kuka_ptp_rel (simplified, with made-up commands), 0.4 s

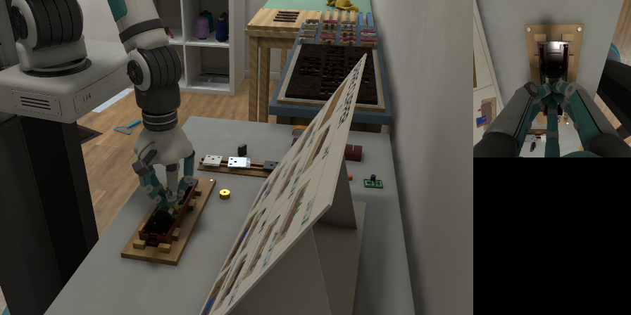R joints 25 19 133 1 27 -159, 400 -158 868, 1 0 -100, -69 73 -1, 6, tips 0 -11 147, 12 -5 148, 5 7 146, -7 11 149, -8 -1 146. Torso joints 671. Base. Camera 769 -791 1364, -30 82 -50, 94 34 0

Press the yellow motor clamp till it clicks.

PTP_REL {A1 0.08, A2 -3.57, A3 0.34, A4 -0.01, A5 3.19, A6 -0.07}
GRIP(4.1)
SET_index({index_x 3.6, index_y -1.2, index_z 1.8})
SET_middle({middle_x 3.7, middle_y 0.0, middle_z -0.9})
SET_little({little_x -3.0, little_y -1.3, little_z -0.5})
